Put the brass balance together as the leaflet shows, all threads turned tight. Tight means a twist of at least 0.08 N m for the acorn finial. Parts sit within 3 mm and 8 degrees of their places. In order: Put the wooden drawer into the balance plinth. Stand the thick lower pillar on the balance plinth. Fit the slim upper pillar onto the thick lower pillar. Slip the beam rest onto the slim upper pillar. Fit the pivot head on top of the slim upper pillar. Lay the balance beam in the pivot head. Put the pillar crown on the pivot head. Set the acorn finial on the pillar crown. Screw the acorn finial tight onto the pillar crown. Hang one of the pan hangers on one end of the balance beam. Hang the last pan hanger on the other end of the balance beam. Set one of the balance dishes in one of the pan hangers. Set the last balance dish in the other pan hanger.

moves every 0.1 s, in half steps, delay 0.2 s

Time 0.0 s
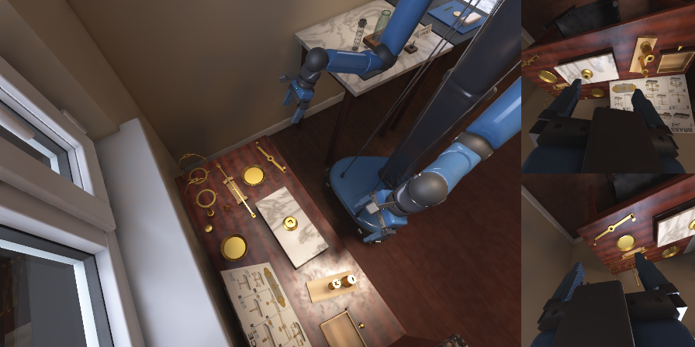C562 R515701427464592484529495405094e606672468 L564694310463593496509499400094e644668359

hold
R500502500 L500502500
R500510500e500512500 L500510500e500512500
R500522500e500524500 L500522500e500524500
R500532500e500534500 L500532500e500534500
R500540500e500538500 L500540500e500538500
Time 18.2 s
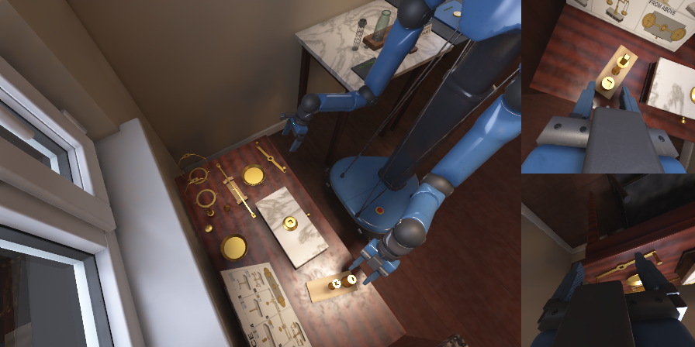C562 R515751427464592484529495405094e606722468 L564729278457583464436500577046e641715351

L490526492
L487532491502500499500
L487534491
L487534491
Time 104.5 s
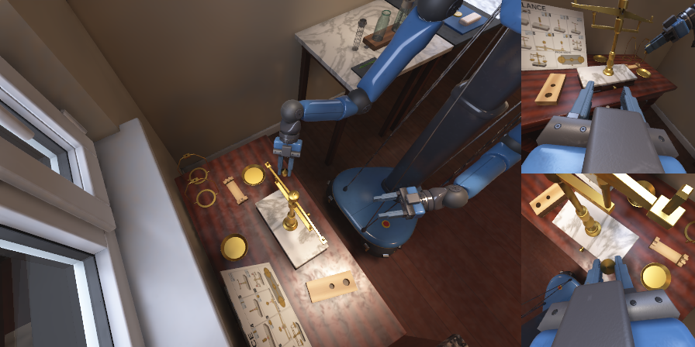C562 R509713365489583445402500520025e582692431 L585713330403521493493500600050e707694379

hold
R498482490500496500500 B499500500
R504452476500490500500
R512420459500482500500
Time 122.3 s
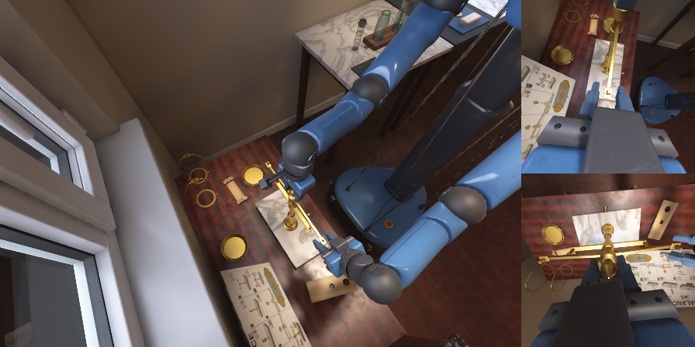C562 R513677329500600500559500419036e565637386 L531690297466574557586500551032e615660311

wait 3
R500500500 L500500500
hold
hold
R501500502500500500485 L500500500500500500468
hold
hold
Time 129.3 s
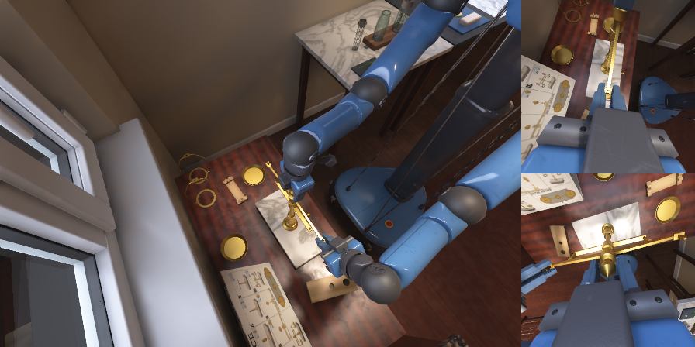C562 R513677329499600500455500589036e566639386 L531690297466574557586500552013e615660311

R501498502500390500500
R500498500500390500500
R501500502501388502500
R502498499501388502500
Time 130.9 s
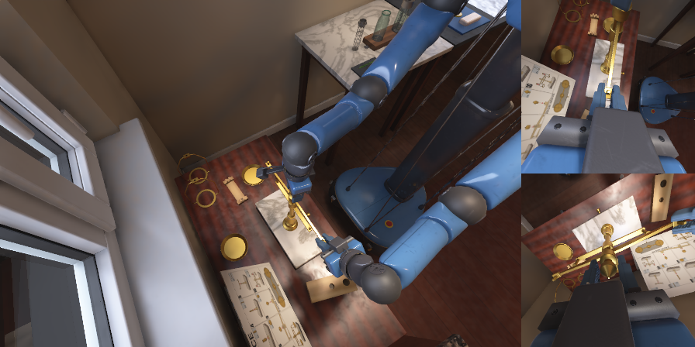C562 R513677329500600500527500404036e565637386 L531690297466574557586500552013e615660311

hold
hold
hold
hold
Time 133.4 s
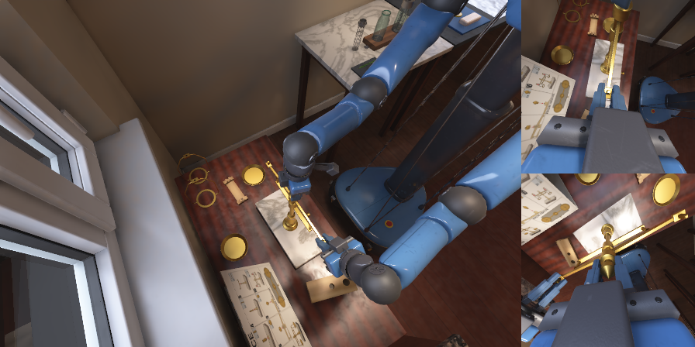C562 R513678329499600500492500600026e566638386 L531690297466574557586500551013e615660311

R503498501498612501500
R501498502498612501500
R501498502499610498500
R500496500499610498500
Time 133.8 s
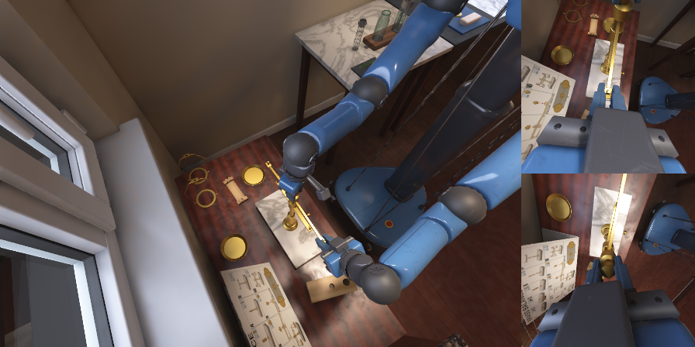C562 R513678329499600500569500572026e566638386 L531690297466574557586500551013e615660311

R502496499500612500500
R503496501500612500500
R503498501500604500500
R501498502500566500500
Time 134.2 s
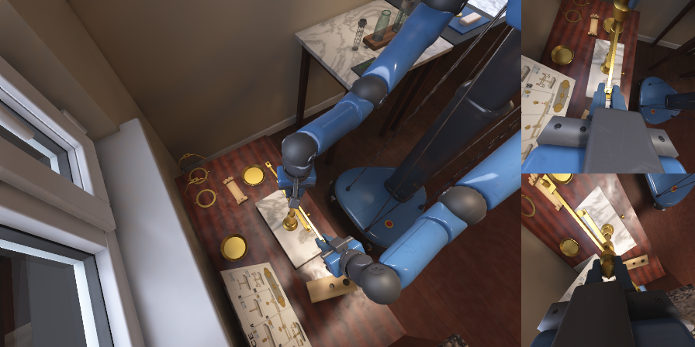C562 R513678329500600500600500496026e565637386 L531690297466574557586500551013e615660311

R501498502500526500500
hold
hold
hold
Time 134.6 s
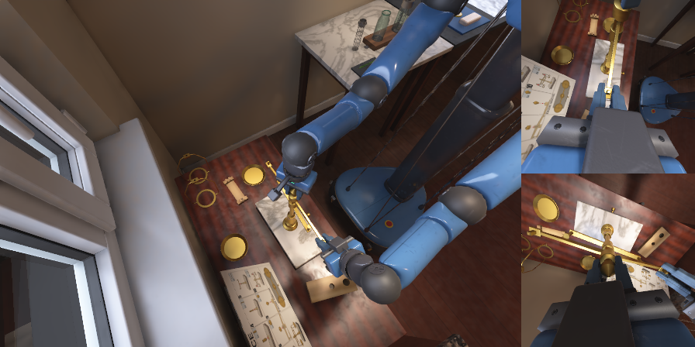C562 R513677329500600500586500449026e565637386 L531690297466574557586500551013e615660311

hold
hold
hold
hold
R503498501500500500510
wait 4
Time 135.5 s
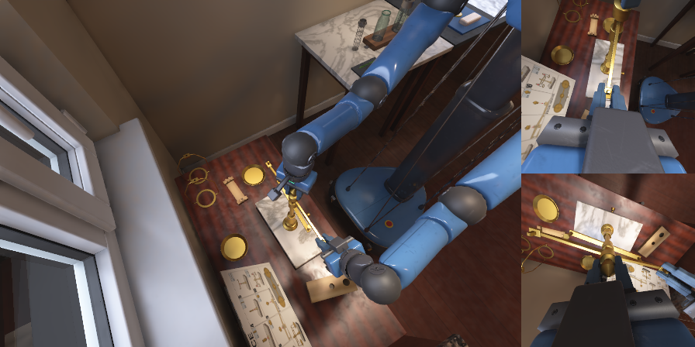C562 R513677329500600500586500449026e565637386 L531690297466574557586500551013e615660311

hold
R500498500500480500500
R500498500501446502500
R501500502501422502500
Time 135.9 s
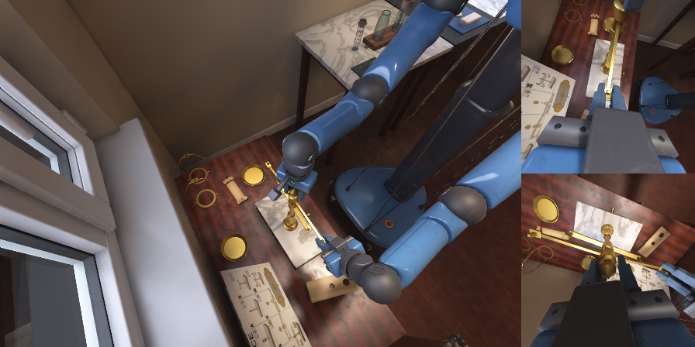C562 R513677329501600500587500451036e565637386 L531690297465574557586500552013e615660311

R501500502500414500500
R501498502500414500500
R500498500500412500500
R502500499500432500500
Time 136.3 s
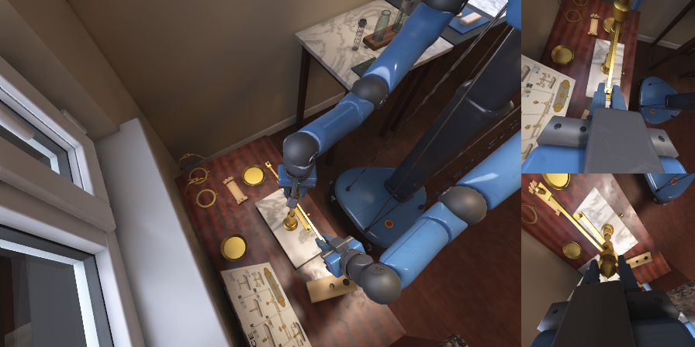C562 R513677329500600500600500507036e566638386 L531690297465574557586500552013e615660311

R500498500500468500500
hold
R501498502
hold
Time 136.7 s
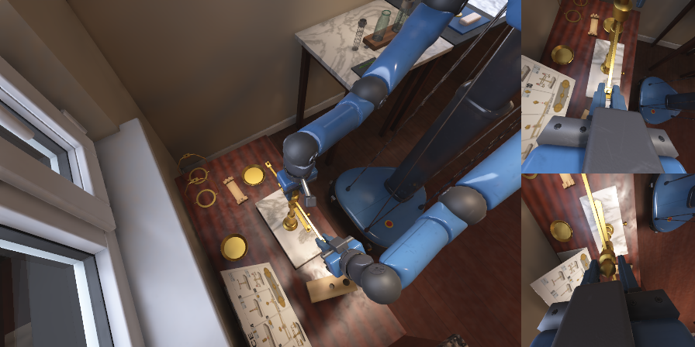C562 R513677329500600500590500545036e566638386 L531690297465574557586500552013e615660311

hold
R500500500500500500483
hold
hold
R503498501
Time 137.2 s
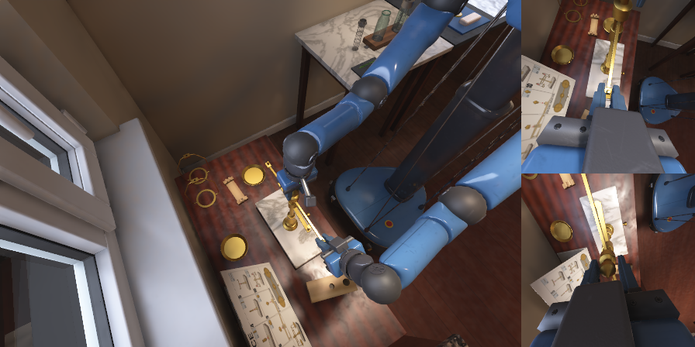C562 R513677329500600500590500545036e566638386 L531690297466574557586500552013e615660311

hold
hold
R500498500500520500500
R500498500500556500500
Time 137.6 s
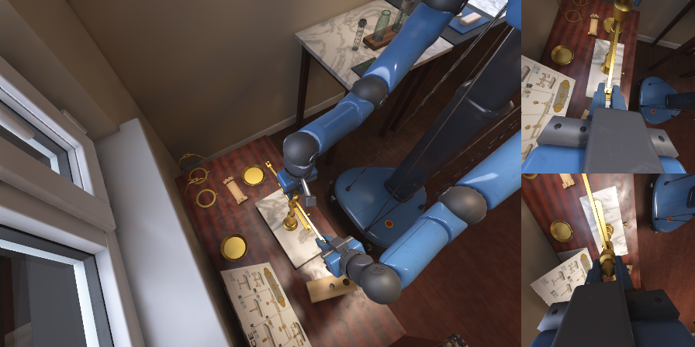C562 R513677329500600500590500545026e566638386 L531690297466574557586500551013e615660311

R501498502500580500490
R501498502500588500500
R501500502500590500500
R500500500500590500500
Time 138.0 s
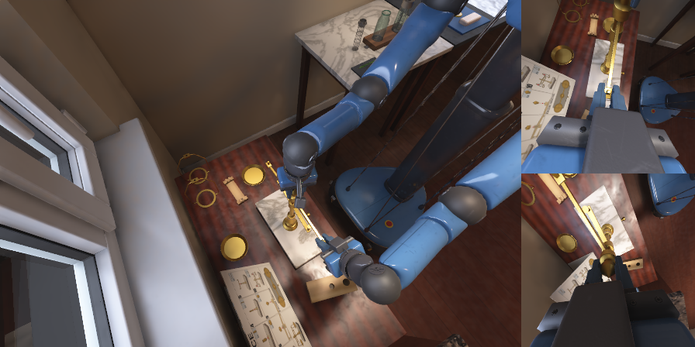C562 R513677329500600501599500511026e566638386 L531690297466574557586500551013e615660311

R502500499500570500500
R501500502500536500500
hold
hold
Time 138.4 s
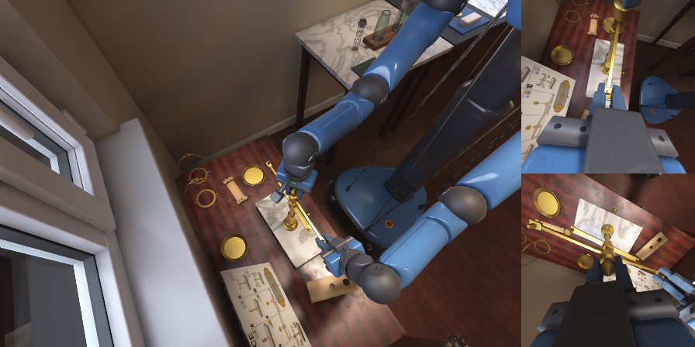C562 R513677329500600501588500453026e565637386 L531690297466575557586500551013e615660311

R500500500500500500517
hold
hold
hold
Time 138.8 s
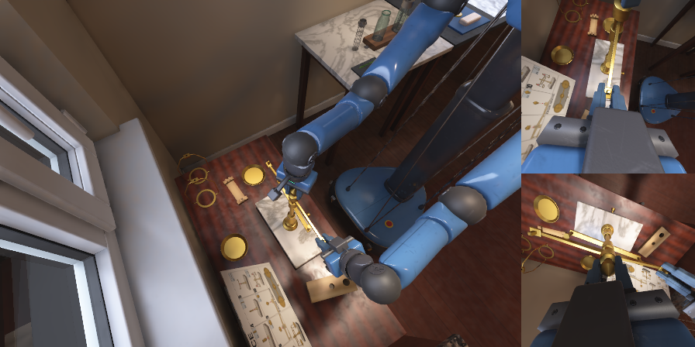C562 R513677329500600500586500449025e565637386 L531690297466574557586500551013e615660311

hold
hold
R503494501
R503476501 L506500504500496500500
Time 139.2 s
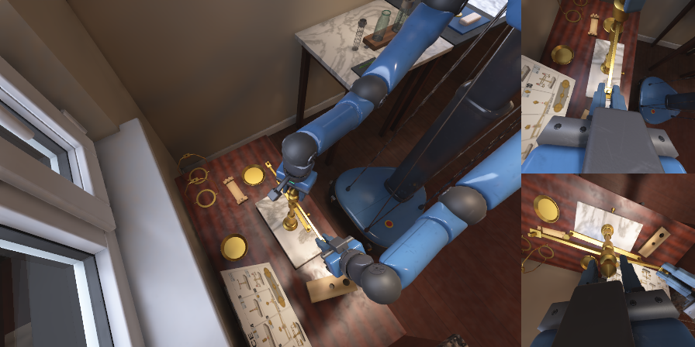C562 R513677329500600500586500449042e565637386 L531690297466574557586500552013e615660311

R503456501 L511502506500492500500
R501446502 L511502504500492500500
R500452500 L503502503500498500500
R500472500 L495500498500506500500
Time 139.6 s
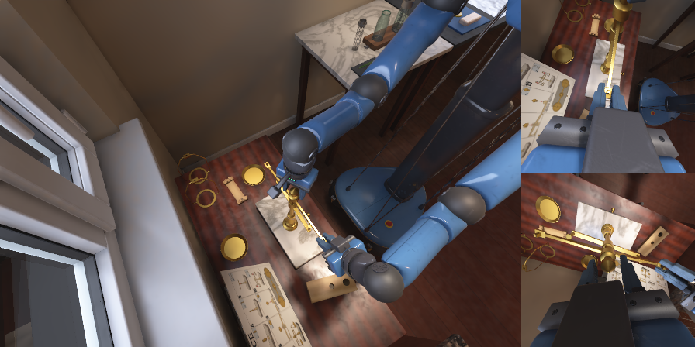C562 R513673329500600500586500449042e565635386 L532690298463574556584500555013e617663312

L489500494500510500500
L491500495498508501500
hold
hold
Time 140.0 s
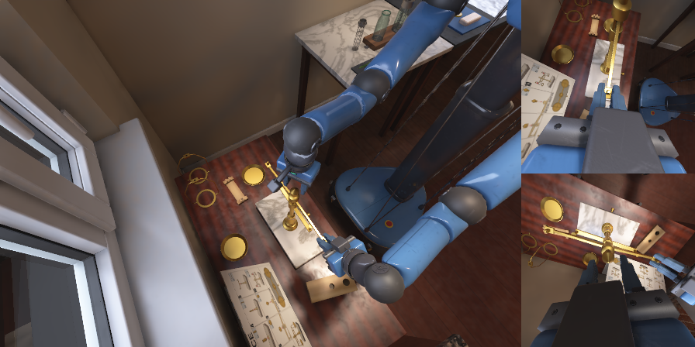C562 R513666329500600500586500449042e564631385 L532691298465574557585500552013e615661311

hold
L500500500499500498520
hold
hold
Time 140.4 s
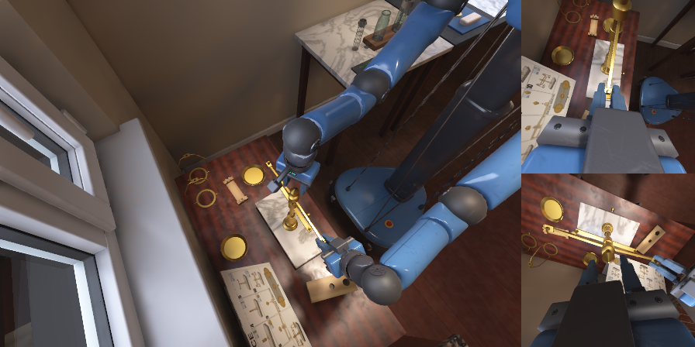C562 R513666329500600500586500449042e564631385 L531691297465574558586501551013e615660311

hold
hold
hold
R499498503 L502496499
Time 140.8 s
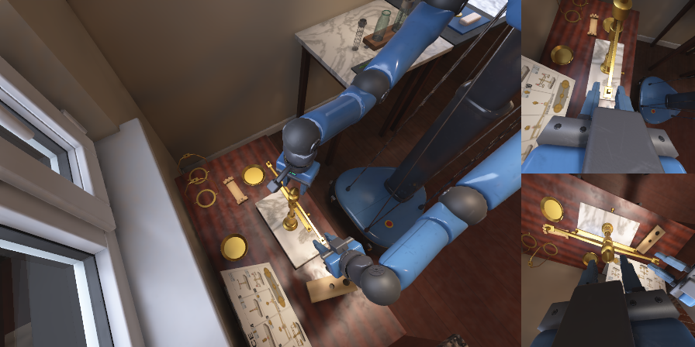C562 R513666329500600500586500449042e564631385 L531691297466574558586500551033e615660310

R484490509499490503500 L507482490
R464478518498478505500 L511464480500496500500
R441464529498460510500 L506456469497486493500
R422458542499444512500 L494458463493472484500
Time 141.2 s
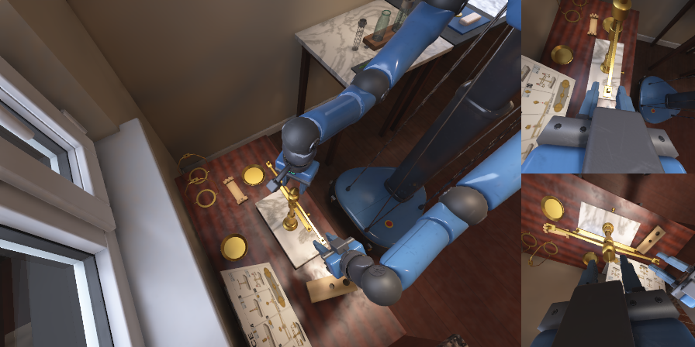C562 R512665330500600500587500452042e564631385 L532689296466574558586500551033e615659310

R415462554501432513500 L474478463490448474500
R416470562503424516500 L457502469488430468500
R429490565504422518500 L452514476487424471500
R447514568506422517500 L457518478490424478500
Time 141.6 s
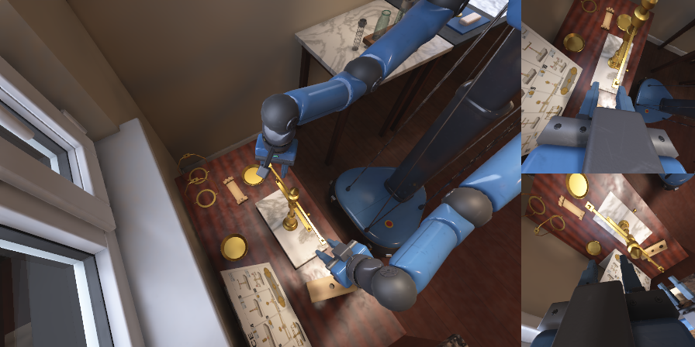C562 R498658337493600498598506482042e557624390 L531682289464579549576495565033e613655308

R469538571510420517500 L468514482492440486500
R483558574513420518500 L482510489495460494500
R485566579515424518500 L493504494499480498500
R480566586515428519500 L497500499500494500500
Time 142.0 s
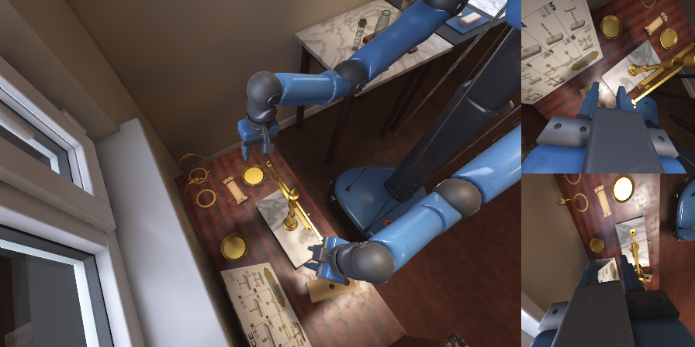C562 R484658351482598494589519541042e553637399 L522685284461590521528490595033e609654314

R471560590514436522500
R463554596514442522500 L501500502
R459548598517442523500
R461542597520438524500
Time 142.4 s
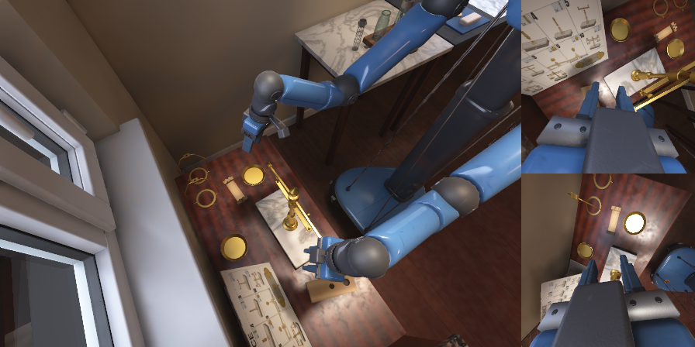C562 R479674372470595491545522587042e556659412 L520686282460591514515491598033e608654315

R464538595522436525500
R470532588524440524500
R480522566520454520500
R486514542515470513500
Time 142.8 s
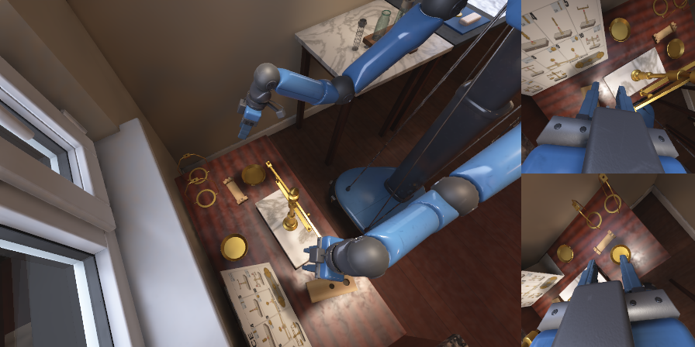C562 R470684394458590487497513599042e560671426 L520686283460591514515492598033e608655315

R493506519508486507500
hold
R502500499500500500500
hold
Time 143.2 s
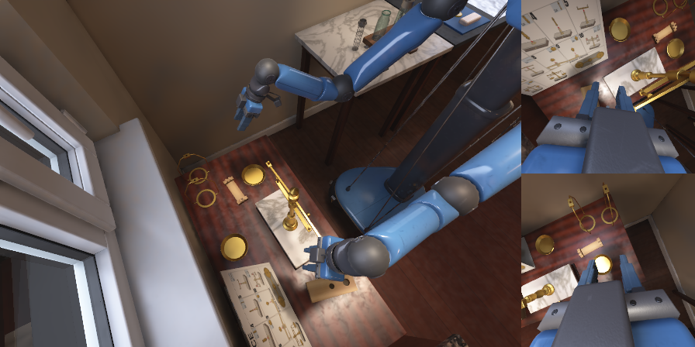C562 R467687404452586486472500596042e562676432 L520686283460591514515492598033e609655315

hold
R500498500 B503500495
B507498487
B512497477
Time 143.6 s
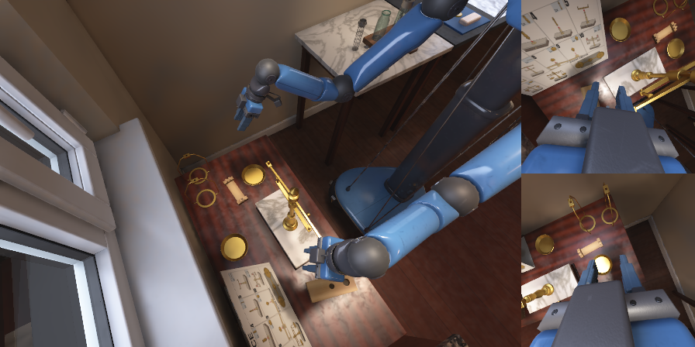C562 R467688404452586486472500596042e562676432 L520686283460591514515492598033e609655315

B516495469
B520494462
B522493456
B525493451
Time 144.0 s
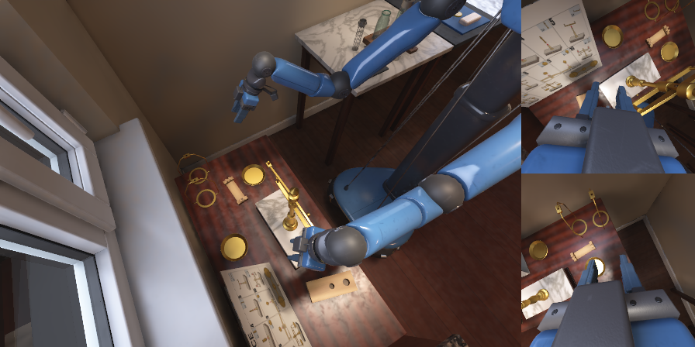C562 R462687416451586489478500598042e559676438 L508686291461591517522491597033e598655317

B526492447
B527491445
B527491445
B527492447
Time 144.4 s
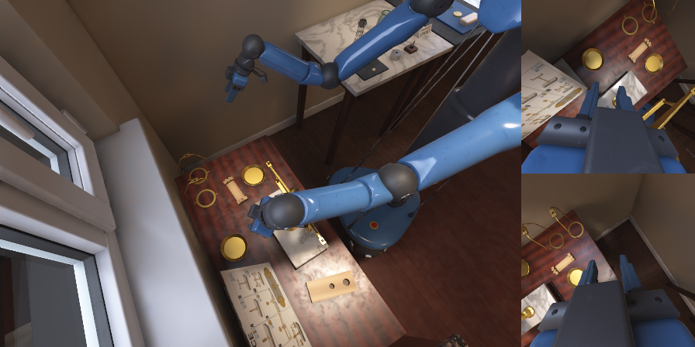C562 R453687444450586496493500600042e552676452 L479686314464591522536491593033e573655327

B525492450
B523493454
B520494460
B516495467
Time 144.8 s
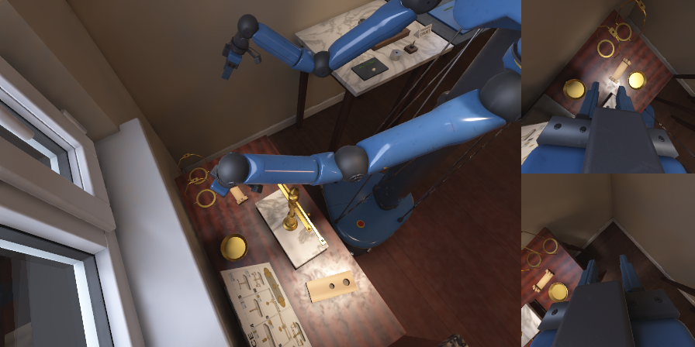C562 R449688473450586504507500600042e548676468 L456686341468591527549492587033e548655342

B512496475
B508498484
hold
hold
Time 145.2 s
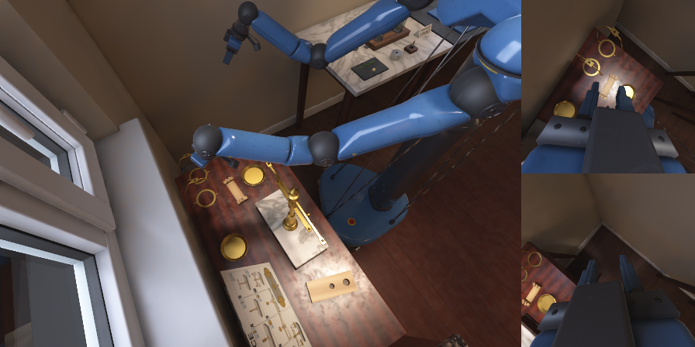C562 R449688499451586510520500598042e547676479 L439686367472591531560492580033e533655353

hold
hold
hold
hold
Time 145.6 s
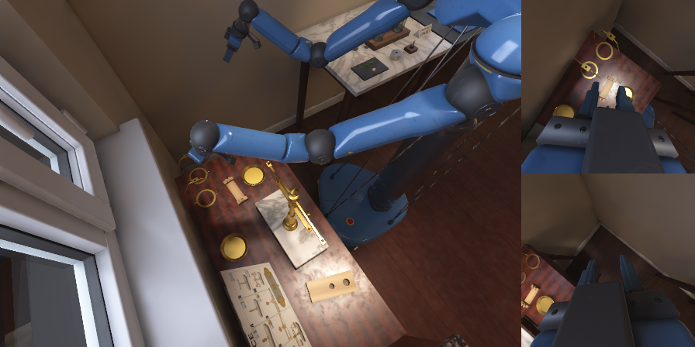C562 R449688500451586510521500598042e547676480 L438686368472591531560492579033e532655354

hold
R500508500e500510500 L500508500e500510500
R502522499e500524500 L502524499e500524500
R502536499e500536500 L502536499e500536500
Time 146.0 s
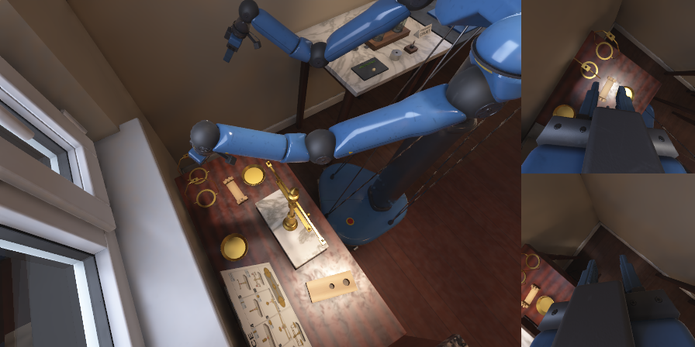C562 R449688500451586510521500598042e547676480 L439686368472591531560492579033e532655354

R500540500e500540500 L500540500e500540500
R500536500e500538500 L500536500e500538500
R500522500e498524501 L500520500e500524500
hold
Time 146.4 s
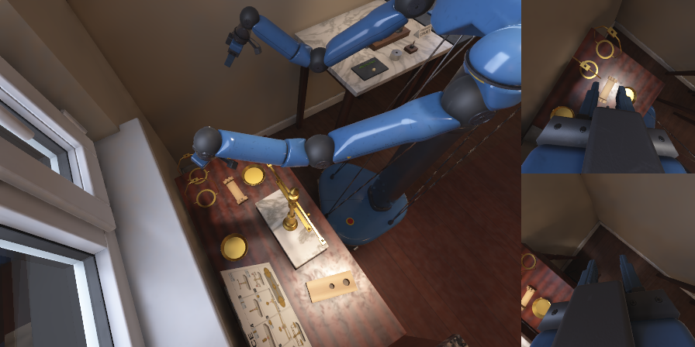C562 R449695500451586510521500598042e547683480 L439693368472591531560492579033e532662354

L502498499
hold
hold
R500500500
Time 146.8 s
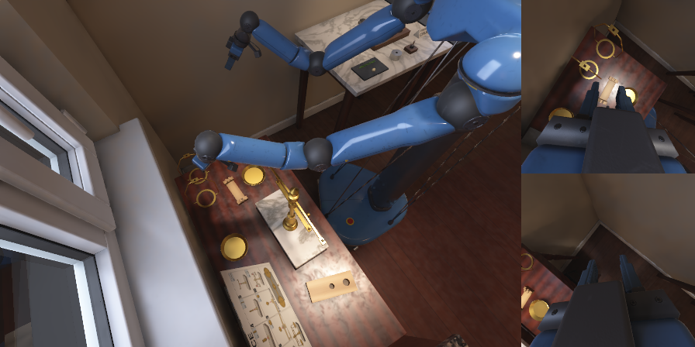C562 R449698500451586510521500598042e547686480 L438696368472591531560492579033e532665354

L496504500498492501500
L491510500494478501500
L487518500491460504500
L479528498489440509500
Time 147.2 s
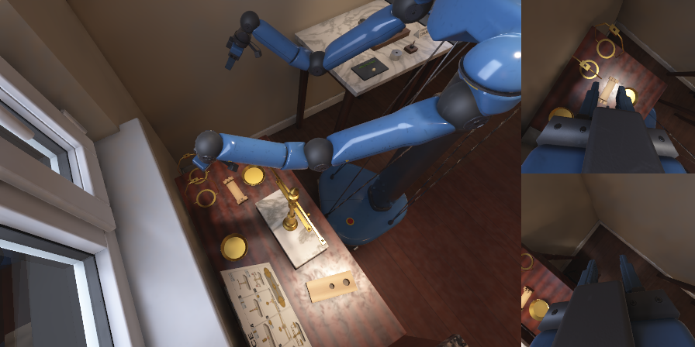C562 R449698500451586510521500598042e547686480 L438696368471591530558492581033e532665355

L472532497490428516500
L470534496490422522500
L471536494493422527500
L473532493495428533500
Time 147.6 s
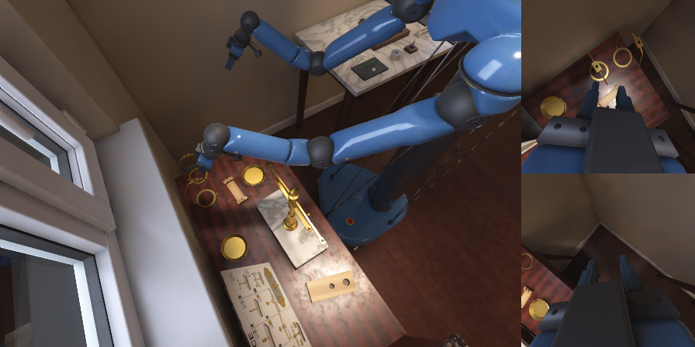C562 R449697500451586510521500598042e547686480 L435701368459591512528500596033e536671361

L478526495499442531500
L486518498500462524500
L492508497500480515500
L498502496501492506500
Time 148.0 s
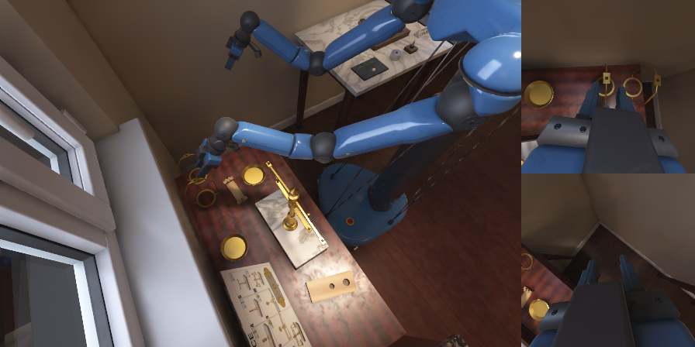C562 R449698500451586510521500598042e547686480 L428709367442578478468503595033e540677369

hold
L501500502
hold
L497508497
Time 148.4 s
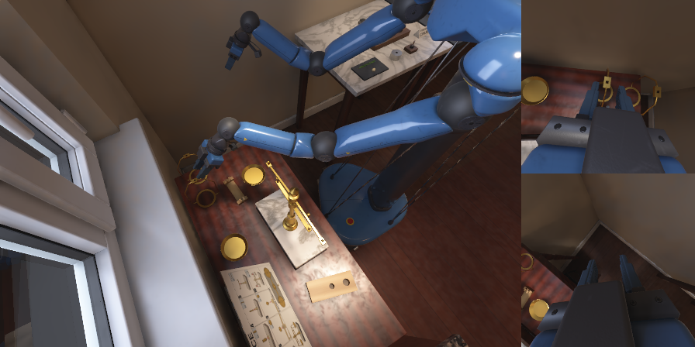C562 R449698500451586510521500598042e547686480 L427710366439574472459500591033e541677370

L488520492
L482530489498498501500
L480532489
L482530490500500500500
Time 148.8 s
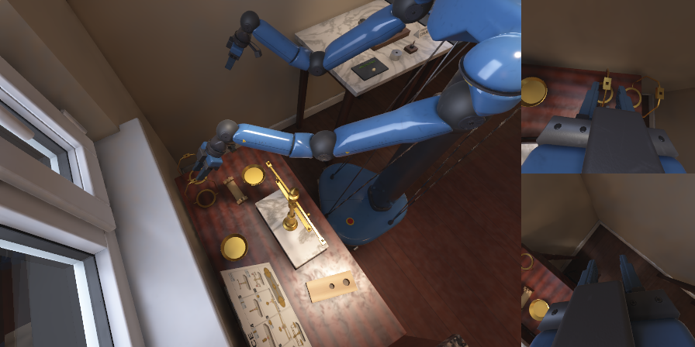C562 R449698500451586510521500598042e547686480 L425713365439574472459500591033e540676370

L486522493
L494514496
L497504499
hold
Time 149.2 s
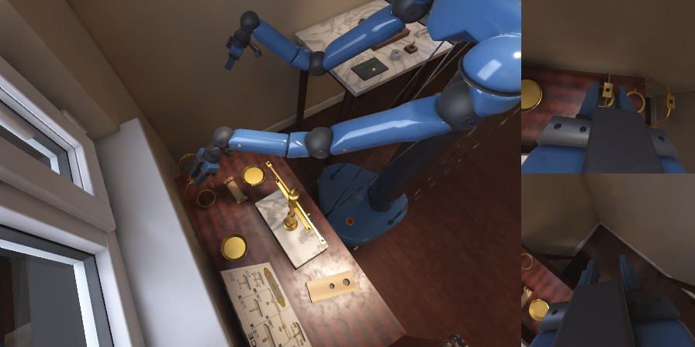C562 R449698500451586510521500598042e547686480 L421719363439574472458501591033e536671369

hold
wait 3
L503498501
hold
L502500499
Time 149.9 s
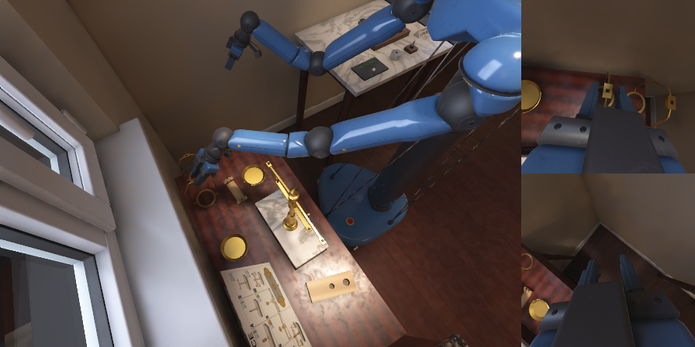C562 R449698500451586510521500598042e547686480 L421720363439574472458500591033e536670369

hold
hold
R500500500500500500491 L502500499500500500467
hold
hold
